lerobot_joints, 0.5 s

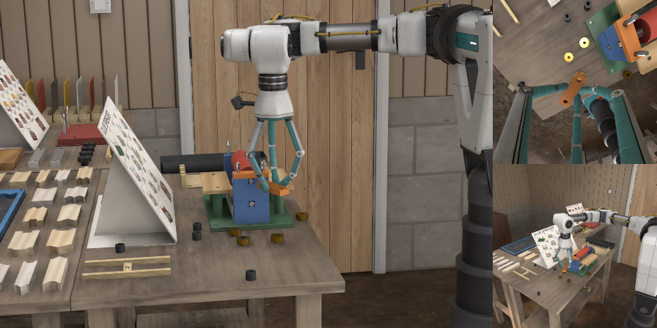R joints 90 27 -86 98 -92 94 43, 480 -6 135, 0 -1 -100, -88 -47 1, 18, tips 0 -21 200, 7 11 197, -7 10 197. Torso joints 332. Base. Camera 754 1628 588, -13 -96 -24, -99 14 -2
{"j1.pos": 90.4, "j2.pos": 26.7, "j3.pos": -85.7, "j4.pos": 97.8, "j5.pos": -92.2, "j6.pos": 94.4, "j7.pos": 42.9, "grip.pos": 10, "thumb_x.pos": 0.0, "thumb_y.pos": -21.2, "thumb_z.pos": 199.5, "index_x.pos": 7.4, "index_y.pos": 10.5, "index_z.pos": 196.9, "middle_x.pos": -7.3, "middle_y.pos": 10.4, "middle_z.pos": 196.6, "t1.pos": 332.0, "forward.pos": 0.0, "left.pos": 0.0, "turn_left.pos": 0.0}

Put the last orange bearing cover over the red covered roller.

{"j1.pos": 94.7, "j2.pos": 42.8, "j3.pos": -84.0, "j4.pos": 102.5, "j5.pos": -88.3, "j6.pos": 98.6, "j7.pos": 76.0, "grip.pos": 2, "thumb_x.pos": 0.0, "thumb_y.pos": -7.1, "thumb_z.pos": 195.5, "index_x.pos": 2.1, "index_y.pos": 1.2, "index_z.pos": 193.7, "middle_x.pos": -3.3, "middle_y.pos": 1.4, "middle_z.pos": 194.3, "t1.pos": 331.8, "forward.pos": 0.0, "left.pos": -0.1, "turn_left.pos": 0.0}
